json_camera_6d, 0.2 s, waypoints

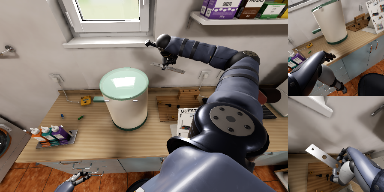R 143 -183 715, 3 68 73, 55 -62 56, 16, tips 17 26 107, 17 68 108, 6 45 63, -10 43 56, -22 42 51. L -262 415 474, 33 59 74, -7 80 -60, 96, tips 15 12 123, 21 -106 124, 4 -106 125, -13 -107 122, -28 -104 102. Base. Head -44 47. Camera 776, 0 -68 -73
{"right": {"position": [0.143, -0.183, 0.715], "rotation": [-0.835, -0.384, 0.395, 0.550, -0.621, 0.559], "gripper": 0.016, "thumb": [0.017, 0.026, 0.107], "index": [0.017, 0.068, 0.108], "middle": [0.006, 0.045, 0.063], "ring": [-0.010, 0.043, 0.056], "little": [-0.022, 0.042, 0.051]}, "left": {"position": [-0.262, 0.415, 0.474], "rotation": [0.942, -0.143, -0.305, -0.073, 0.796, -0.601], "gripper": 0.096, "thumb": [0.015, 0.012, 0.123], "index": [0.021, -0.106, 0.124], "middle": [0.004, -0.106, 0.125], "ring": [-0.013, -0.107, 0.122], "little": [-0.028, -0.104, 0.102]}, "base": [0.000, 0.000, 0.000], "head": [-0.766, 0.821]}

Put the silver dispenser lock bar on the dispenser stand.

{"right": {"position": [0.104, -0.215, 0.687], "rotation": [-0.858, -0.383, 0.341, 0.513, -0.635, 0.578], "gripper": 0.001, "thumb": [0.017, 0.036, 0.103], "index": [0.018, 0.058, 0.104], "middle": [0.006, 0.045, 0.063], "ring": [-0.011, 0.043, 0.056], "little": [-0.022, 0.042, 0.051]}, "left": {"position": [-0.262, 0.415, 0.474], "rotation": [0.941, -0.144, -0.305, -0.073, 0.796, -0.601], "gripper": 0.096, "thumb": [0.015, 0.012, 0.123], "index": [0.021, -0.106, 0.124], "middle": [0.004, -0.106, 0.125], "ring": [-0.013, -0.107, 0.122], "little": [-0.028, -0.104, 0.102]}, "base": [0.000, 0.000, 0.000], "head": [-0.766, 0.821]}
